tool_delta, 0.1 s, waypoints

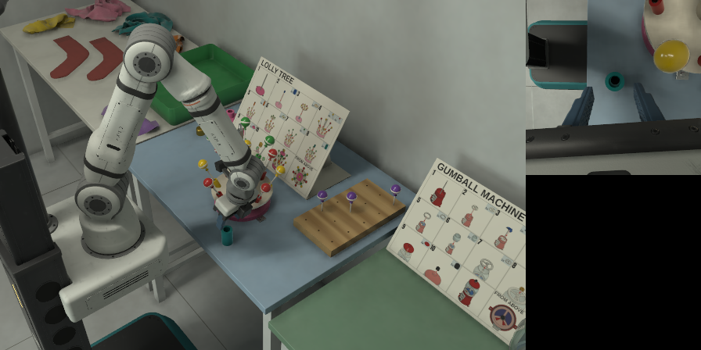R -91 1092 1135, -24 94 25, 72 0 70, 52. Base. Camera 1191, 0 64 77, 100 0 0

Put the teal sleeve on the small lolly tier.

R497501533500500500500 B500500500
